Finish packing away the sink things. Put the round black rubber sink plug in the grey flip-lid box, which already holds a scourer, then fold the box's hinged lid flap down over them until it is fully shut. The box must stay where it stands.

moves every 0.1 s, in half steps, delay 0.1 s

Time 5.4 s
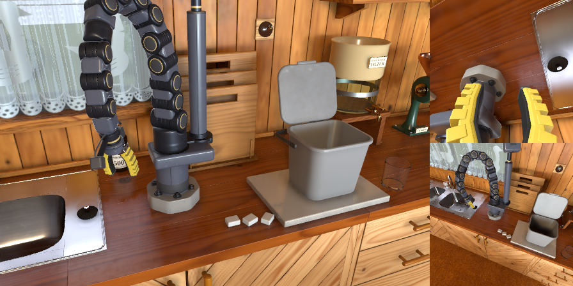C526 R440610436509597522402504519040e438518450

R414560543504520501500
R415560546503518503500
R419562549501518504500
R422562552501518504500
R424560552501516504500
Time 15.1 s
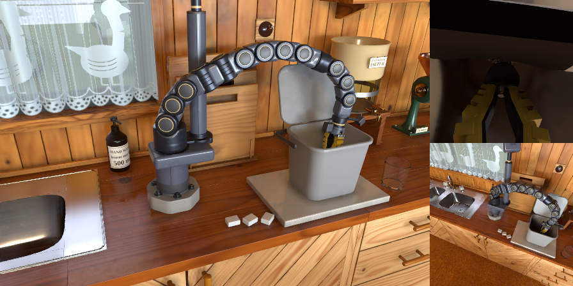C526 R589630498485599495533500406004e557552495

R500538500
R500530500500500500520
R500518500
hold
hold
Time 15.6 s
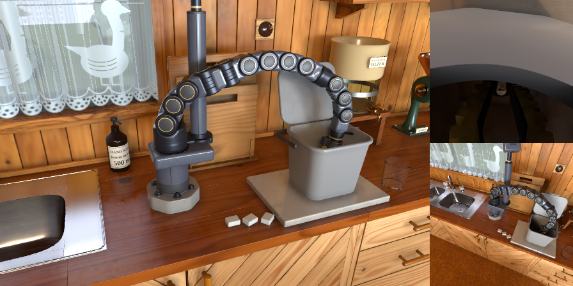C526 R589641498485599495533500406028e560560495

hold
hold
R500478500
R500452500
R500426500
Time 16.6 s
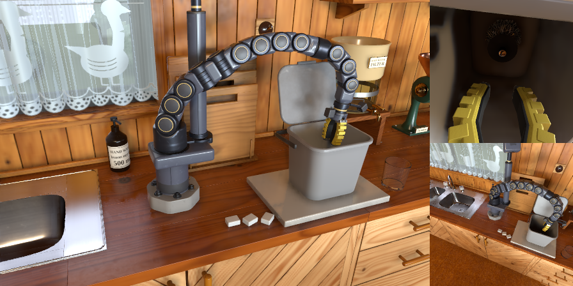C526 R589611498486599495533500406028e552538495

R486396521500500492500
R476398535500498485500
R472402542499498481500
R472410542499498481500
R482446528499500487500
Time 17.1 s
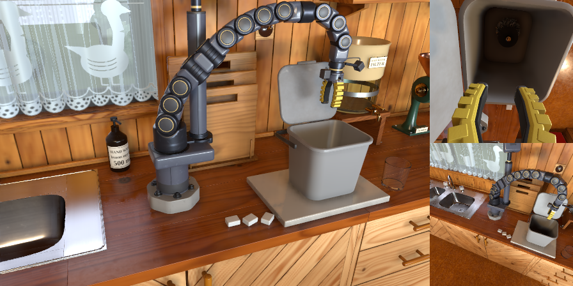C526 R584586504497600494534496406033e540523500

R494482509
R499498502
Re500512500
hold
Re499514496
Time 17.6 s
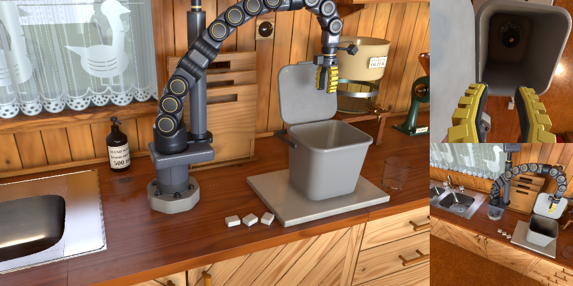C526 R582578508502600494533493406033e534519503

hold
R500500500500498500500e500514492
Re501516490
Re502516486
R500502500e504514486
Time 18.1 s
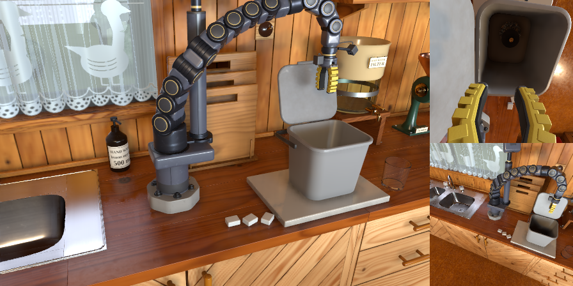C526 R582579508502600494534493406033e534523501

R498500499500500500505e502514484
R488468515500500494500e478488505
R477432533500500485500
R480440530500498485500
R491474512e484490504
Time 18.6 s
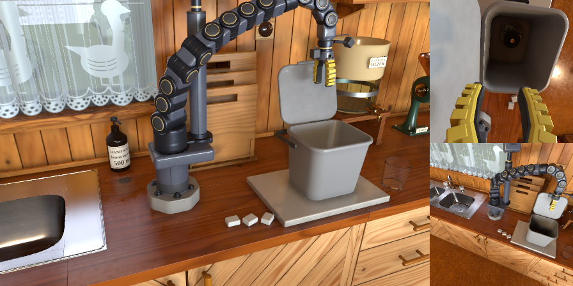C526 R580572511508599493534491406039e530521502

R499496502e504506486
Re508510486
R493476513502500494500
R477438531500500485503e466474512
R467426553498500485500e466474512
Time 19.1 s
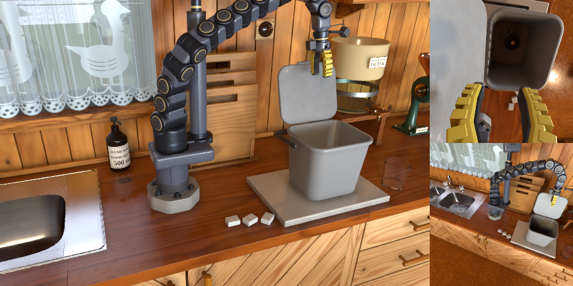C526 R578567514512599494534490406039e526519503

R466444567499498489500e479482515
R471472571e489492524
R476498566501500498500e498506531
R487524548e508522517
R502546523e506528508
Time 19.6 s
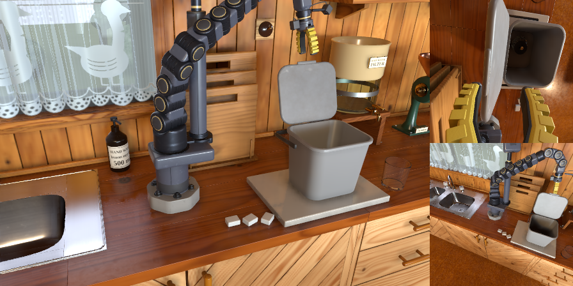C526 R570556532521597493533486407044e522517509

R509554504e503528503
R509548496
R507532498
R502514499
hold
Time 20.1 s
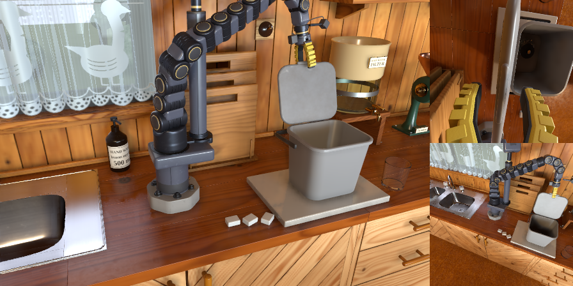C526 R572567533521598493533486407044e523523508

hold
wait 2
R508494479502500501497
R516490457506500502500e514496456
R524488432513500506497e517494436
R531490415517500507500e520494423
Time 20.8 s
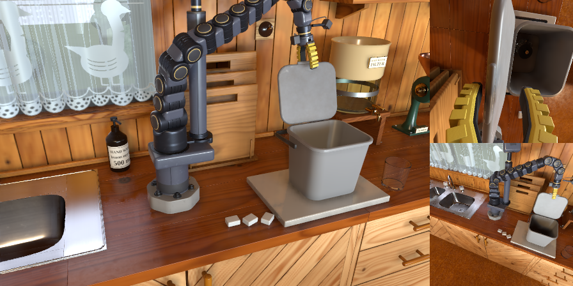C526 R573566529521598495533488407043e525523504

R532498409523500508500e526504408
R531510415528500512500e525510414
R528518427532500513500e526518418
R523524436532500513500e524520426
R523534436534500511500e526526426
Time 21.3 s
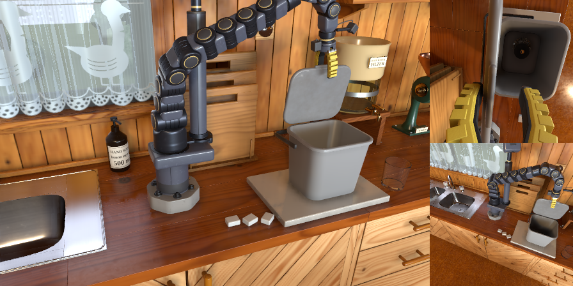C526 R581567507512598518533513407042e531524481

R527544431534500511500
R527552431532500511500
R525560436532500513500
R522570440534500513500
R518576449532500513500
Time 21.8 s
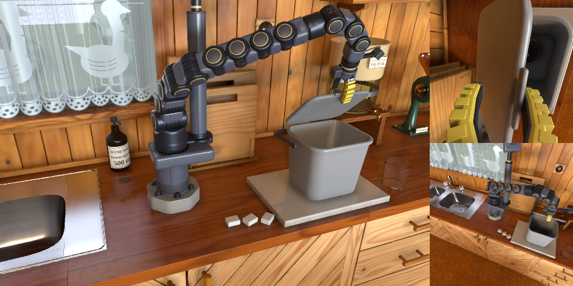C526 R588581487500587550530548417042e542541453

R515572458528502510500
R512564470525500509500
R508550469517500507500e517548465
R508540469511500505500e512524478
R507530465e509518480
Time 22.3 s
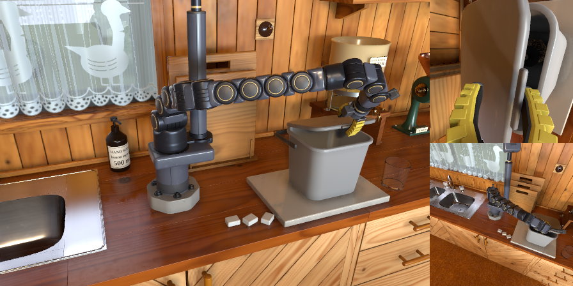C526 R591597478494573568525567430042e547557442

R507528467502500501512e508518484
R506532477
R503538490500500500512
R501538496
R501534498
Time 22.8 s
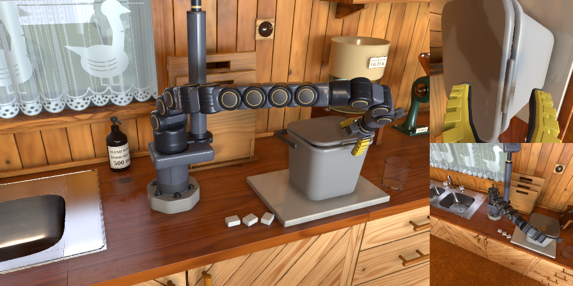C526 R593606471494571570525569432061e549563438

R500528500
R500524500
R500522500
R500522500
hold
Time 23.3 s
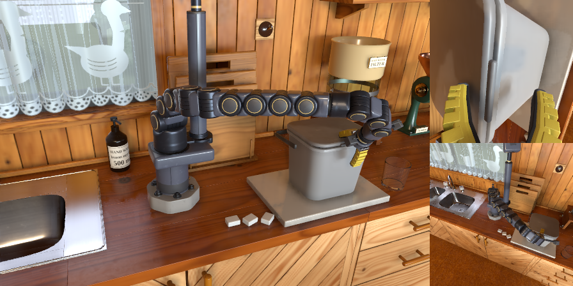C526 R593614471494571570525569432063e549568437

R499510504498500499500
R499510504
hold
R499506504496500499506
R500490500
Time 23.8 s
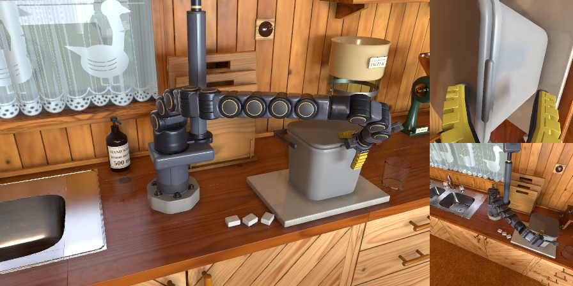C526 R593614471494571570524569432065e549569437

R500472494494500498510
R494448482488500497510
R489434472481500493509
R483432471475500491500
R482440473475500491513
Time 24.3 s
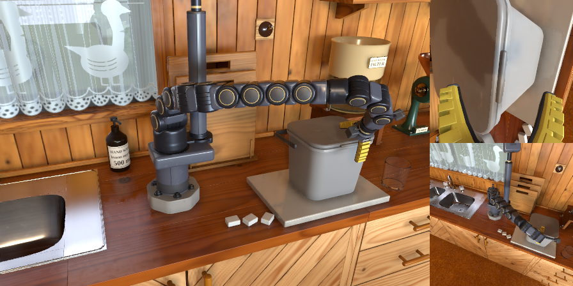C526 R592605467496577564526562426075e546559438

R487456480481500493500
R491470485487500494500
R496486493
R498496499
hold
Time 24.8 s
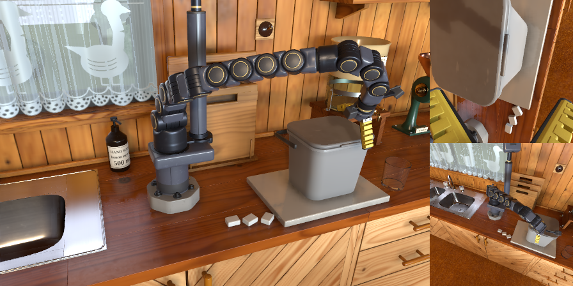C526 R589594462501586551529548418088e541545442

hold
hold
hold
hold
hold
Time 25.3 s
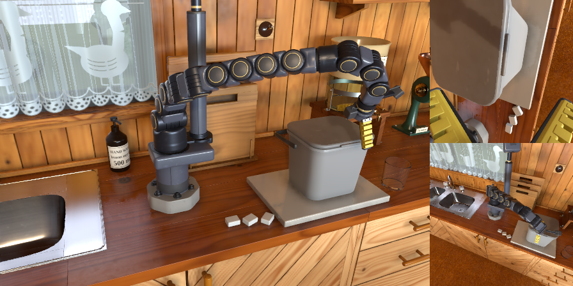C526 R588594462501586551529549418088e541545441

hold
hold
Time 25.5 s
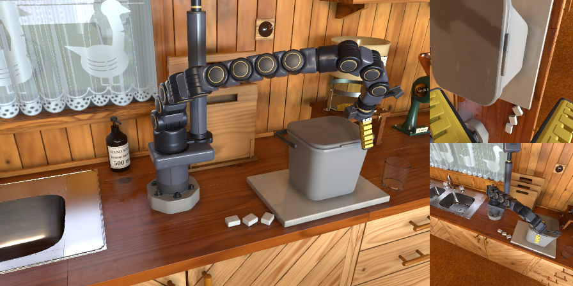C526 R588594462501586551529549418088e541545441

hold
hold
hold
hold
hold
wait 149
done
